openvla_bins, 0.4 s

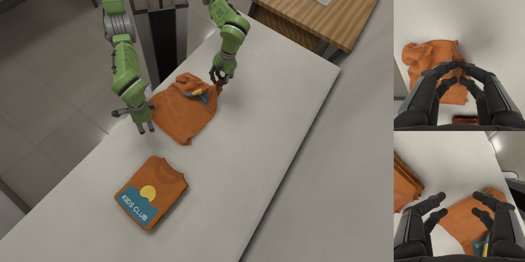R -210 -34 749, -7 36 93, -32 -89 32, 50, tips 19 -33 146, 18 33 146, -18 33 146, -18 -33 146. L 102 -227 813, -8 37 93, 80 58 -16, 0, tips 19 6 148, 18 -10 148, -18 -10 148, -18 6 148. Base. Camera 1622, 8 -36 -93

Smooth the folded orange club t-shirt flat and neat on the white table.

128 128 128 128 128 128 101 128 128 128 128 128 128 128 128 128 128 128 128 126 132 126 128 131 135 0 128 128 128 128 128 128 128 128 128 128 128 128 129 122 134
